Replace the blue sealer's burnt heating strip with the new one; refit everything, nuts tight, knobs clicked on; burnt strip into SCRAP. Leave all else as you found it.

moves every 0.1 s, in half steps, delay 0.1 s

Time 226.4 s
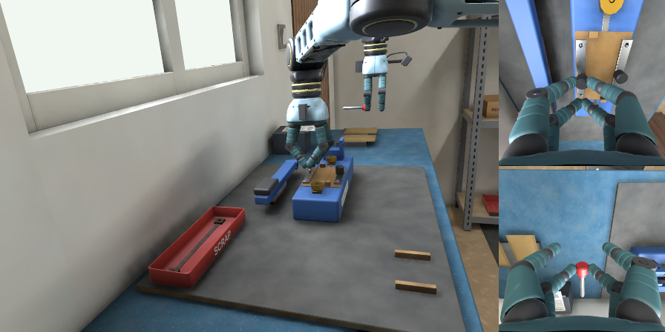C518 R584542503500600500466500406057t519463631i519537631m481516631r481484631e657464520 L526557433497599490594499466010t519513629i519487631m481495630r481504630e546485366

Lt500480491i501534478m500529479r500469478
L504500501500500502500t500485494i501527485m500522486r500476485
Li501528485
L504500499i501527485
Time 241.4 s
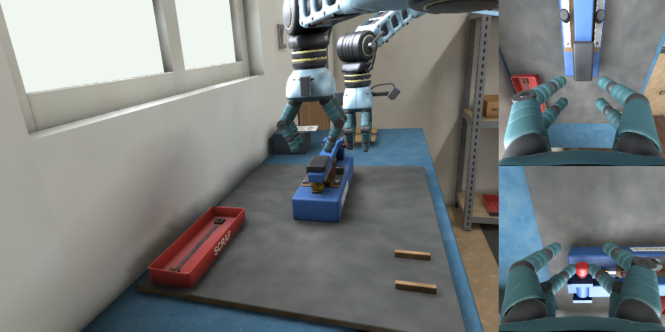C518 R560556461501600500465500406057t519463631i519537631m481516631r481484631e624472496 L525541409500600500594500466044t519530631i519470631m481470631r481530631e552482336

hold
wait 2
R500500502m500491497r500509497
Rm500501500r500501500
Rt500498500i500502500m500502500r500498500
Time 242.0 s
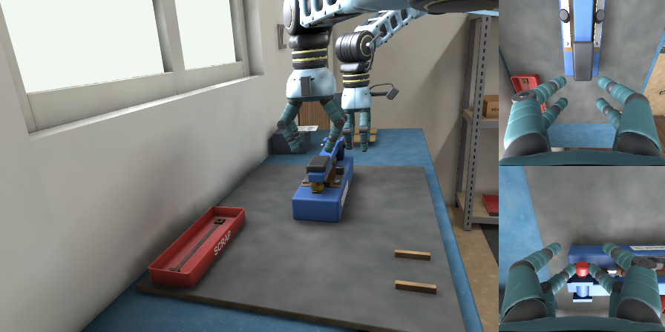C518 R560556461501600500465500406057t519463631i519537631m481516631r481484631e623473496 L525541409500600500594500466044t519530631i519470631m481470631r481530631e552482336

Rt500495500i500505500m500504500r500496500
Rt500493500i500507500m500513500r500486500
Rt500498500i500503500m500521500r500478500
R504500501500502500500t500503500i500498500m500517500r500483500
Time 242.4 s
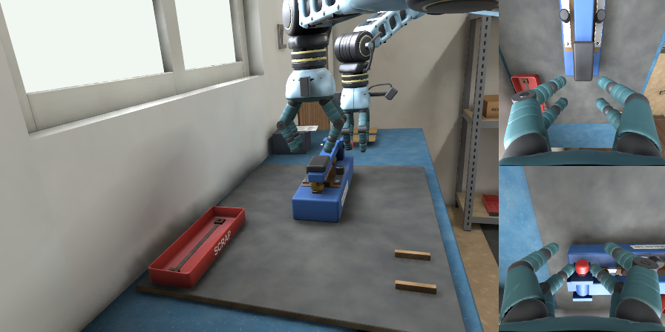C518 R559557462501600500465500406067t519458631i519541631m481524631r481476631e623473496 L525541409500600500594500466044t519530631i519470631m481470631r481530631e552482336

R504500501
hold
hold
R506490501
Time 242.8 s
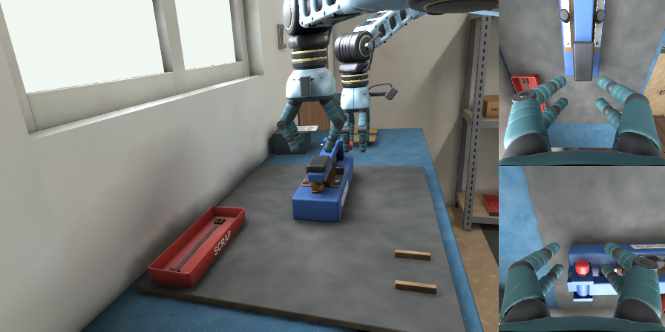C518 R559557462501600500464500407061t519461631i519539631m481538631r481463631e623473495 L525541409500600500594500466044t519530631i519470631m481470631r481530631e552482336

R508470500
R510450498
R513434495
R527428491
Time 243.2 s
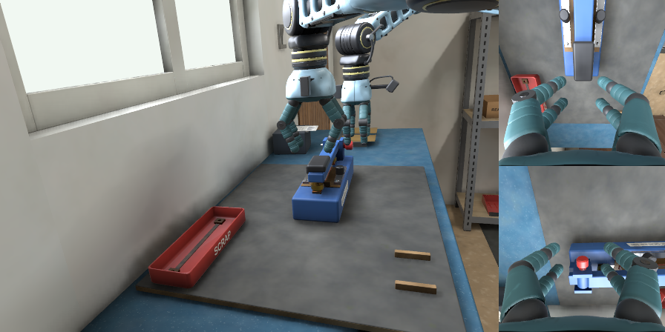C518 R560551461501600500464500407061t519462631i519539631m481538631r481462631e624471496 L525541409500600500594500466044t519530631i519470631m481470631r481530631e552482336

R544432485
R557442482e526458506
R559454479
R548470484
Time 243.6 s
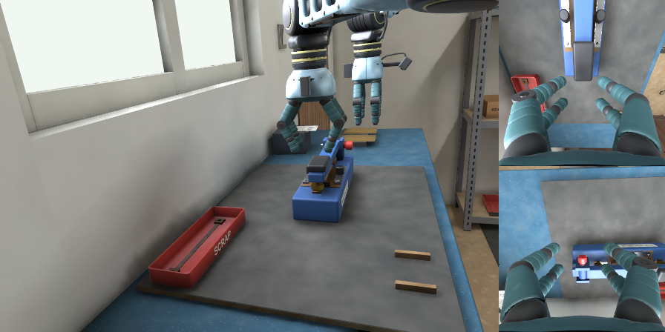C518 R567539459501600500464500407061t519462631i519539631m481538631r481462631e629463498 L525541409500600500594500466044t519530631i519470631m481470631r481530631e552482336

R529484491
hold
hold
hold
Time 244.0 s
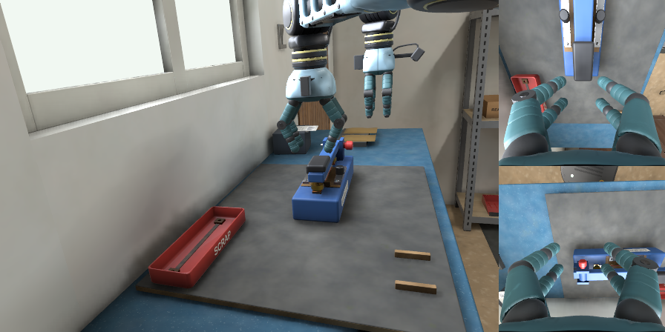C518 R571536457501600500464500407061t519462631i519539631m481538631r481462631e633459499 L525541409500600500594500466044t519530631i519470631m481470631r481530631e552482336

hold
hold
hold
hold
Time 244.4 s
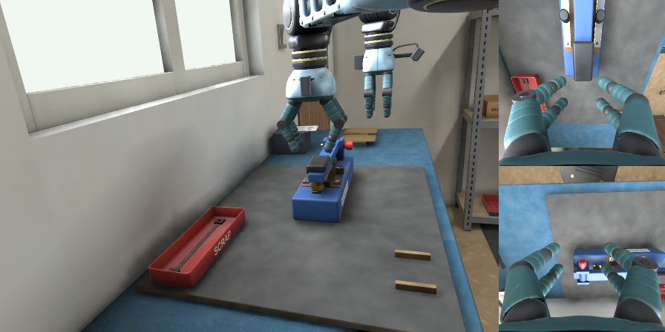C518 R571536457501600500464500407061t519462631i519539631m481538631r481462631e633459499 L525541409500600500594500466044t519530631i519470631m481470631r481530631e552482336

hold
hold
hold
hold
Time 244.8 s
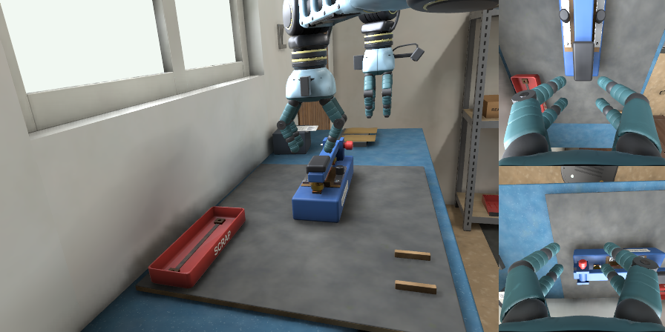C518 R571537457501600500464500407061t519462631i519539631m481538631r481462631e633459499 L525541409500600500594500466044t519530631i519470631m481470631r481530631e552482336

done
